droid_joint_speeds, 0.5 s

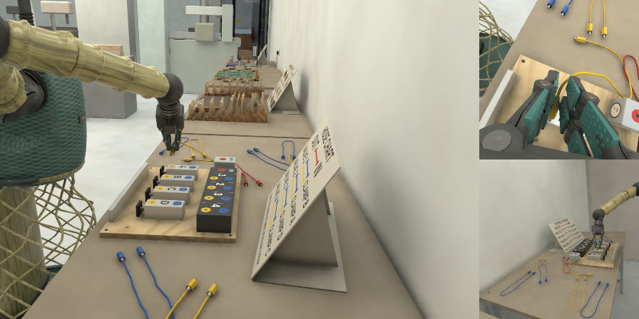R joints 137 59 40 129 -49 -47 -51, 549 -161 134, -5 55 -83, 100 8 0, 14. Torso joints 582. Base. Camera 747 -1374 501, 2 94 -33, 100 -1 3

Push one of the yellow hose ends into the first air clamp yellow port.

[-0.09, 0.03, 0.08, -0.06, 0.05, -0.16, -0.26, 0.93, 0.000, 0.000, 0.000, 0.000]
